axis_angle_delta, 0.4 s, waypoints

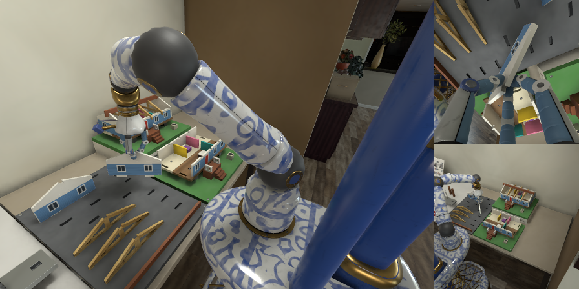R 524 48 167, 1 3 -100, 58 -82 -2, 3, tips 0 -11 145, 7 6 143, -4 6 146. Base. Camera 27 415 558, 38 -77 -51, -88 -48 7

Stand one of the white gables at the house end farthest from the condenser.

position: -5.0 -9.4 -0.4; rotation: 0.01 0.04 -1.00 29.3; gripper: 2.4; thumb: 0.0 2.6 -1.7; index: -2.1 -1.7 -1.8; middle: 2.5 -2.4 -2.7
base: 0.0 0.0 0.0
